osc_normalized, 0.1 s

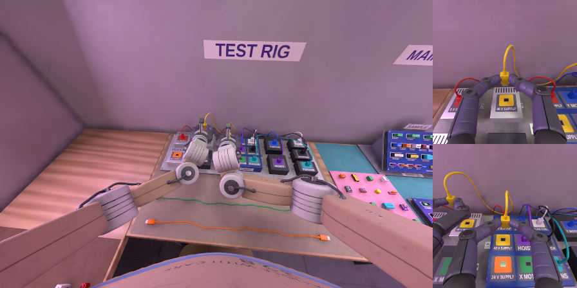R 555 -56 952, 88 -11 -45, -12 -99 2, 10, tips 0 -13 145, 0 13 146. L 616 56 951, 95 -6 -32, -6 -100 -1, 10, tips 0 13 145, 0 -13 146. Base. Head 0 48. Camera 98 0 1408, 67 0 -75, 0 -100 0

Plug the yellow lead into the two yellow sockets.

[0.002, 0.000, -0.056, 0.000, 0.000, 0.000, 1.00, 0.000, 0.000, 0.000, 0.000, 0.000, 0.000, 0.000, 0.000, -0.055, 0.000, 0.000, 0.000, 1.00, 0.000, 0.000, 0.000, 0.000, 0.000, 0.000, 0.000, 0.000, 0.000, 0.000, 0.000]
